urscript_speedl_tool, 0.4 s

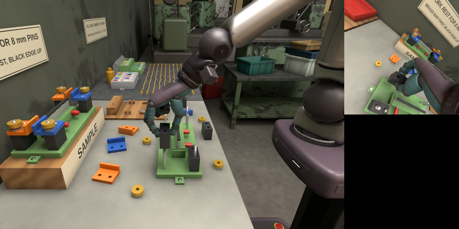R -16 277 471, 0 100 0, -100 0 -1, 21, tips 16 28 124, 24 64 125, 7 65 125, -10 43 56, -22 42 51. Base. Camera 408, 0 44 90, 100 -1 0

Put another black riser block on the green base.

speedl(in_tool([0.000, 0.001, 0.063, 0.00, 0.00, 0.00]), a=5)
rq_move(238)
set_thumb([0.000, 0.000, 0.000])
set_index([0.000, 0.000, 0.000])
set_middle([0.000, 0.000, 0.000])
set_ring([0.000, 0.000, 0.000])
set_little([0.000, 0.000, 0.000])
set_base([0.000, 0.000, 0.000])
